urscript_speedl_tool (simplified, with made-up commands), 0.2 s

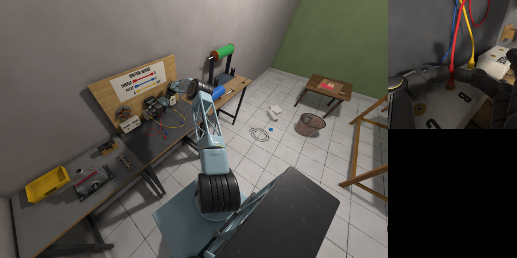R -328 780 858, -54 68 -50, -46 -73 -51, 5, tips 0 -16 158, 30 94 176, 0 12 159, -30 95 176. Base. Camera 830, 0 75 66, 100 0 0

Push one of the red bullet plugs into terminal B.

speedl(in_tool([-0.032, 0.002, -0.001, 0.00, -0.08, -0.01]), a=5)
rq_move(255)
set_thumb([0.000, 0.000, 0.000])
set_index([0.000, 0.000, 0.000])
set_middle([0.000, -0.002, -0.005])
set_ring([0.000, 0.000, 0.000])
set_base([0.000, 0.000, 0.00])
